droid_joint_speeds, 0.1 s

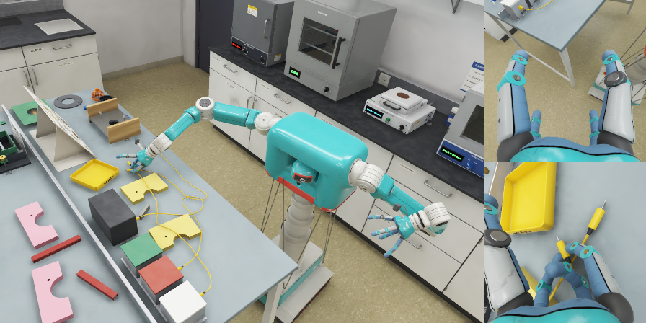R joints 56 83 -65 78 -127 47 64, 587 -643 20, 58 -41 -70, -58 40 -71, 67, tips 0 -98 105, 9 0 124, 0 -17 79, -13 0 124. L joints -26 57 71 127 -57 94 -89, 239 447 188, 51 -59 -62, -43 -80 40, 126, tips 0 73 123, 73 0 123, 0 -73 123, -73 0 123. Torso joints 369. Base. Camera 1316 645 1214, -61 -50 -61, -68 73 8

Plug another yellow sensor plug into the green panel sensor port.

[-0.12, 0.31, 0.02, 0.35, 0.25, -0.34, -0.40, 0.47, 0.000, 0.000, 0.000, 0.000, 0.000, 0.000, 0.000, 0.000, 0.000, 0.000, 0.000, 0.000, 0.00, 0.00, 0.00, 0.00, 0.00, 0.00, 0.00, 0.00, 0.000, 0.000, 0.000, 0.000, 0.000, 0.000, 0.000, 0.000, 0.000, 0.000, 0.000, 0.000, 0.000, 0.000, 0.000, 0.00]
